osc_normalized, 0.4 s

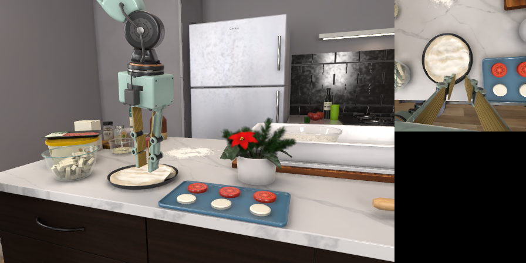R 468 -595 84, 13 13 -98, -19 -97 -15, 33. Base. Camera -153 -986 286, 92 35 -17, 36 -93 -2

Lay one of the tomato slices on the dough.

[-0.016, -0.199, 0.000, 0.097, -0.399, -0.029, 0.18, 0.000, 0.000, 0.000]
